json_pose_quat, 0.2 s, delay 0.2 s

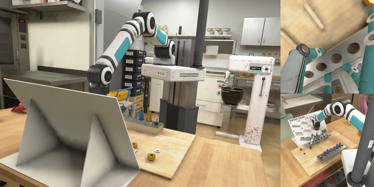R 614 388 30, 0 0 -100, 82 57 0, 56, tips 0 -24 146, 108 -35 133, 24 35 146, -24 35 146, -109 -35 133. Base. Camera 830 1071 361, -48 -85 -19, -87 48 6
{"arm": {"position": [0.614, 0.388, 0.030], "rotation": [0.000, -0.466, -0.885, 0.000], "gripper": 0.056, "thumb": [0.000, -0.024, 0.146], "index": [0.108, -0.035, 0.133], "middle": [0.024, 0.035, 0.146], "ring": [-0.024, 0.035, 0.146], "little": [-0.109, -0.035, 0.133]}, "base": [0.000, 0.000, 0.000]}

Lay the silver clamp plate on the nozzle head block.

{"arm": {"position": [0.615, 0.388, 0.033], "gripper": 0.041, "thumb": [0.000, -0.009, 0.138], "index": [0.099, -0.032, 0.140], "middle": [0.017, 0.023, 0.142], "ring": [-0.018, 0.024, 0.142], "little": [-0.099, -0.032, 0.140]}}
